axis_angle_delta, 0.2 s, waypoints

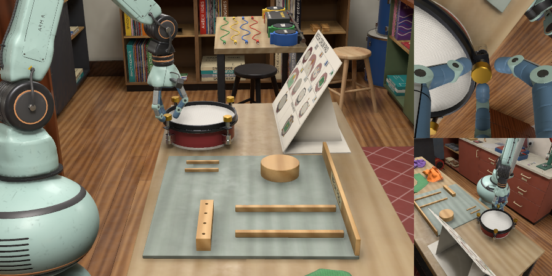R 247 -309 961, 1 -2 -100, -7 100 -2, 32, tips 0 -24 146, 21 12 146, -21 12 146. Base. Camera -1341 -509 1538, 92 5 -38, 4 -100 -3

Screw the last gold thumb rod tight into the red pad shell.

position: 0.0 0.0 0.0; rotation: -0.02 0.02 1.00 16.0; gripper: 3.2; thumb: 0.0 0.0 0.0; index: 0.0 0.0 0.0; middle: 0.1 0.0 0.0
base: 0.0 0.0 0.0
